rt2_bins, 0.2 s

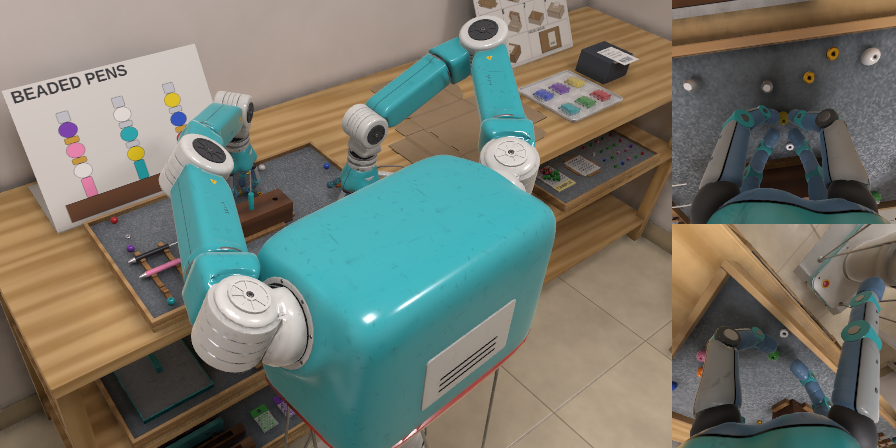R 341 -210 51, 0 -1 -100, 5 100 -1, 24, tips 0 -19 111, 90 0 114, 0 19 111, -97 0 108. L 568 -62 45, 9 -8 -99, 56 -82 12, 18, tips 0 16 122, 16 0 122, 0 -16 122, -16 0 122. Base. Camera -418 564 930, 56 -52 -65, -65 -76 6

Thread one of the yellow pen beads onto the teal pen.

0 128 128 128 128 128 128 206 128 128 128 128 128 128 128 128 128 128 128 128 130 128 121 130 126 128 212 128 128 128 128 128 128 128 128 128 128 128 128 128 128 128
